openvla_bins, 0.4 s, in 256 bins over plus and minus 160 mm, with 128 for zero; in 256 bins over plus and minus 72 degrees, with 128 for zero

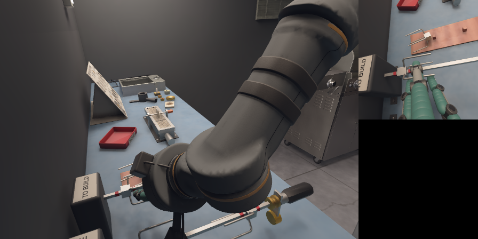R -75 149 465, -43 34 84, 65 -53 55, 36. Base. Camera 448, -5 -91 -42

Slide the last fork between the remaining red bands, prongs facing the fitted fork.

134 81 133 97 123 134 71 128 128 128
